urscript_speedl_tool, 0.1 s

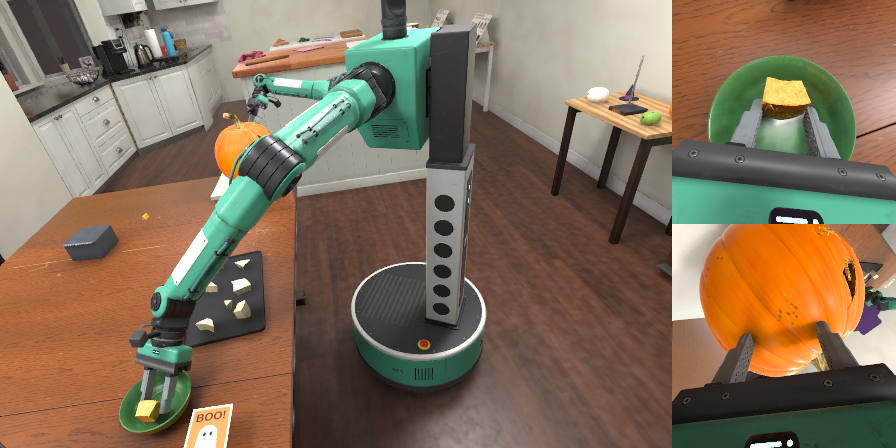R -430 486 1659, -21 64 -74, 69 -44 -58, 71. L -464 686 459, -22 73 -65, -93 4 37, 45. Base. Camera 1489, -7 54 84, 99 12 0

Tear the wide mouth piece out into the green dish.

speedl(in_tool([0.000, 0.000, 0.000, 0.00, 0.00, 0.00]), a=5) # right
rq_move(93) # right
speedl(in_tool([-0.004, 0.001, 0.006, 0.00, 0.00, 0.00]), a=5) # left
rq_move(155) # left
set_base([0.000, 0.000, 0.00])
